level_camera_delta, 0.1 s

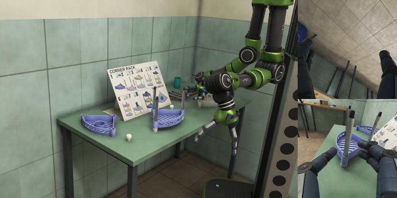R 272 531 1567, -67 14 -73, -74 -23 64, 40, tips 0 -29 146, 12 28 147, -12 28 147. L 277 513 948, -27 94 -19, 96 25 -13, 126, tips 0 75 145, 12 -74 147, -12 -74 147. Base. Camera 660, 2 34 94, 100 -5 0

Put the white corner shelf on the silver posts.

R508503520531485504501t500500500i500500500m500500500 L500500500500500500500 B500500500
